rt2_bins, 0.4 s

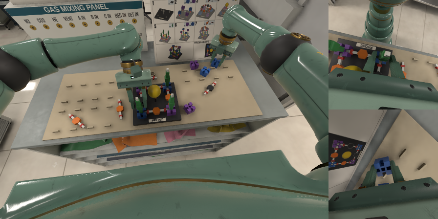R 632 -342 912, 0 -1 -100, -68 -73 0, 36. L 371 58 980, -57 -1 -82, -2 100 0, 34. Base. Camera 119 -7 1389, 48 -5 -88, -11 -99 0

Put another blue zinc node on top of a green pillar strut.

0 120 151 165 128 128 139 255 141 140 174 127 111 139 137 128 128 128
